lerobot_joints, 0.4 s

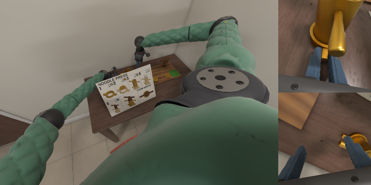R joints 70 77 -92 104 -100 70 6, 658 -573 144, 0 1 -100, -40 92 0, 70. L joints 57 -4 -89 55 117 -46 101, 716 -408 17, -29 -78 -56, -94 35 0, 14. Torso joints 817. Base. Head -43 56. Camera 116 -58 783, 40 -38 -84, -68 -73 0
{"right_j1.pos": 70.2, "right_j2.pos": 76.9, "right_j3.pos": -91.8, "right_j4.pos": 104.0, "right_j5.pos": -100.1, "right_j6.pos": 70.3, "right_j7.pos": 5.6, "right_grip.pos": 64, "left_j1.pos": 56.8, "left_j2.pos": -4.0, "left_j3.pos": -88.6, "left_j4.pos": 54.9, "left_j5.pos": 117.3, "left_j6.pos": -46.2, "left_j7.pos": 101.1, "left_grip.pos": 12, "t1.pos": 817.3, "forward.pos": 0.0, "left.pos": 0.0, "turn_left.pos": 0.0, "pan.pos": -43.0, "tilt.pos": 56.0}

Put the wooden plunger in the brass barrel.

{"right_j1.pos": 68.2, "right_j2.pos": 82.8, "right_j3.pos": -90.8, "right_j4.pos": 100.6, "right_j5.pos": -97.7, "right_j6.pos": 68.2, "right_j7.pos": -17.0, "right_grip.pos": 64, "left_j1.pos": 56.8, "left_j2.pos": -4.0, "left_j3.pos": -88.6, "left_j4.pos": 54.9, "left_j5.pos": 117.2, "left_j6.pos": -46.2, "left_j7.pos": 101.1, "left_grip.pos": 0, "t1.pos": 817.3, "forward.pos": 0.0, "left.pos": 0.0, "turn_left.pos": 0.0, "pan.pos": -42.9, "tilt.pos": 56.0}
